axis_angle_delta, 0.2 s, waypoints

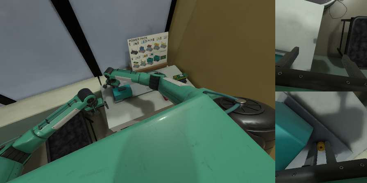R 669 -41 776, 0 0 -100, 66 75 0, 19. L 473 124 845, 0 0 -100, 0 100 0, 110. Base. Camera 121 -28 1494, 50 -23 -83, -41 -91 0

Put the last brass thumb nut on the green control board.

right position: -0.1 -0.6 2.3; rotation: 0.21 -0.68 0.70 0.5; gripper: 0.0
left position: 0.0 0.0 0.0; rotation: 0.48 -0.88 -0.01 0.1
base: 0.0 0.0 0.0
